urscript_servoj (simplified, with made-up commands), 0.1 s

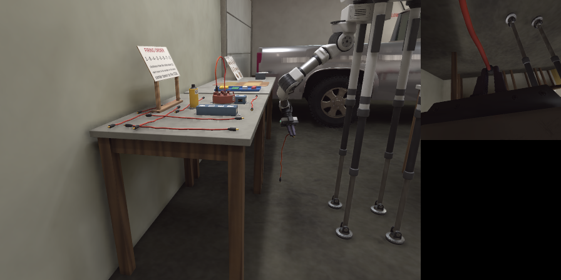R joints -22 56 128 92 -67 -101 -24, 464 -75 568, -28 65 -71, -92 -40 -1, 14. Torso joints 663. Base. Camera 537 1730 1102, 26 -92 -31, -97 -26 -3
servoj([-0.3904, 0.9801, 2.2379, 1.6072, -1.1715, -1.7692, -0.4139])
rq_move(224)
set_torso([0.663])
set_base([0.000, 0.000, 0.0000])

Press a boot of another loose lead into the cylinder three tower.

servoj([-0.4112, 1.0870, 2.1689, 1.7884, -1.2681, -1.7982, -0.5089])
rq_move(255)
set_base([0.000, 0.000, 0.0001])
